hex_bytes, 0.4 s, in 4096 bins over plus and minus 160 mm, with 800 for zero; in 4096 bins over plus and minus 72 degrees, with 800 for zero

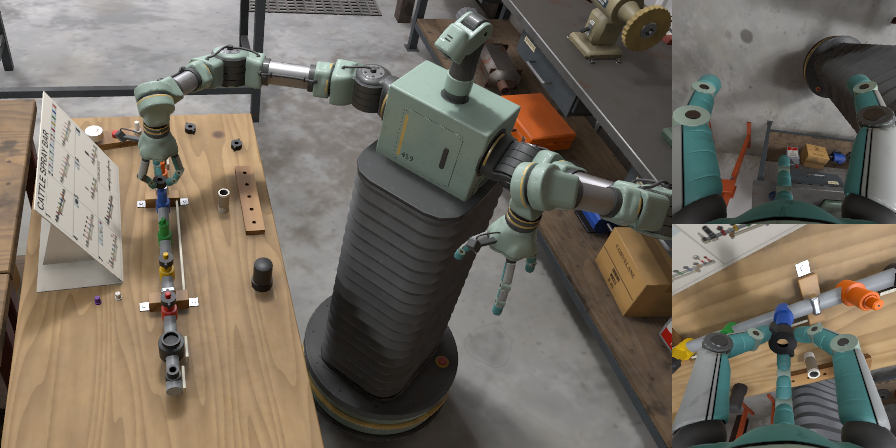R -294 1136 1246, 0 100 0, 61 0 79, 28, tips 0 -24 146, 18 10 145, -18 10 145. L 437 939 844, 0 100 0, -79 0 61, 142, tips 0 82 147, 71 -41 147, -71 -41 147. Base. Camera 2154, 9 70 71, 99 -13 0

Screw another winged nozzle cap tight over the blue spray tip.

7DE81C862800800800E9F8008517D77B37B87C485C7BE7C08047FE802800800800000800800800800800800800800800800800800
